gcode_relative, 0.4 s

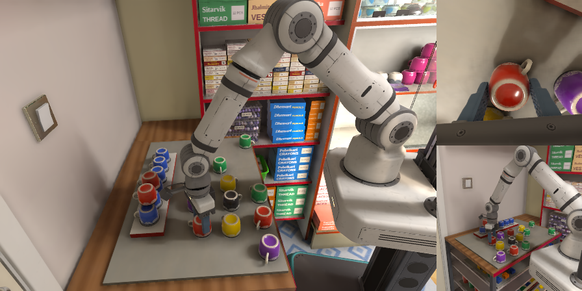R 546 208 851, 0 0 -100, 64 -77 0, 54. Base. Camera 366 706 1441, 20 -83 -53, -98 -21 -4

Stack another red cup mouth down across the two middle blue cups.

G91 G1 X6.1 Y-6.6 Z33.6 A0.0 B0.1 C0.3 S44.4
